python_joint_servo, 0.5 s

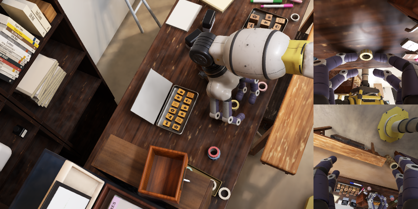R joints 119 28 -82 105 -63 93 104, 549 -60 202, 7 16 -98, -93 37 0, 202, tips 29 -117 235, 29 116 235, -29 116 235, -29 -116 235. L joints 129 -12 134 84 -140 -96 81, 625 482 17, -39 -30 -87, 61 -79 0, 49, tips 29 37 211, 29 -38 211, -29 -37 211, -29 37 212. Torso joints 426. Camera 201 794 1279, 40 0 -92, -29 -95 -12
right.servo_j([2.077, 0.485, -1.426, 1.831, -1.092, 1.628, 1.814])
right.gripper.move(0.202)
right.move_thumb(0.029, -0.117, 0.235)
right.move_index(0.029, 0.116, 0.235)
right.move_middle(-0.029, 0.116, 0.235)
right.move_ring(-0.029, -0.116, 0.235)
left.servo_j([2.249, -0.205, 2.347, 1.469, -2.436, -1.670, 1.420])
left.gripper.move(0.049)
left.move_thumb(0.029, 0.037, 0.211)
left.move_index(0.029, -0.038, 0.211)
left.move_middle(-0.029, -0.037, 0.211)
left.move_ring(-0.029, 0.037, 0.212)
torso.move(0.426)

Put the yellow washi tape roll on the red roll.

right.servo_j([2.077, 0.485, -1.426, 1.830, -1.091, 1.629, 1.813])
left.servo_j([2.244, -0.201, 2.350, 1.464, -2.435, -1.672, 1.418])
left.gripper.move(0.039)
left.move_thumb(0.029, 0.033, 0.211)
left.move_index(0.029, -0.031, 0.210)
left.move_middle(-0.029, -0.027, 0.211)
left.move_ring(-0.029, 0.026, 0.210)
